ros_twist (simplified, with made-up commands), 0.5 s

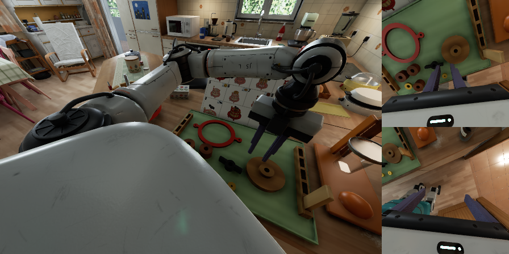R 330 -280 348, 0 0 -100, 0 -100 0, 128. L 410 157 138, -1 1 -100, 30 -96 -1, 32. Base. Head 58 44. Camera 114 70 470, 38 61 -69, 85 -53 0

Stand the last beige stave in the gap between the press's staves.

right_twist: {linear: {x: 0.000, y: 0.000, z: 0.000}, angular: {x: 0.00, y: 0.00, z: 0.00}}
right_gripper: {position: 0.128}
left_twist: {linear: {x: 0.085, y: -0.222, z: 0.022}, angular: {x: 0.01, y: 0.00, z: 0.33}}
left_gripper: {position: 0.032}
cmd_vel: {linear: {x: 0.000, y: 0.000}, angular: {z: 0.000}}
head: {pan: 0.00, tilt: 0.00}
